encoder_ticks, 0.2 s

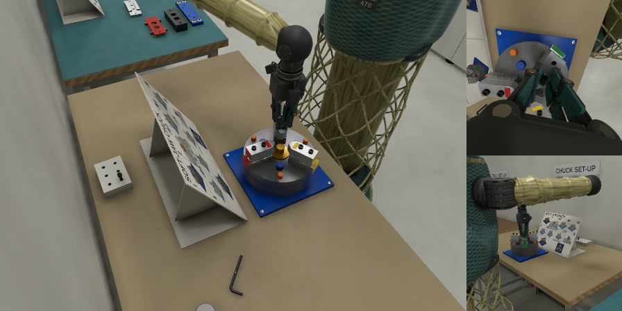R joints 91 39 76 127 83 78 -142, 540 -47 169, 0 1 -100, -78 63 0, 18. Torso joints 799. Base. Camera 1197 246 832, -53 -37 -76, -58 81 1
3086,2488,2913,3498,2987,2941,433,18,799,0,0,2048

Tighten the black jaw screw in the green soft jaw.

3087,2488,2912,3499,2987,2940,431,18,798,0,0,2048
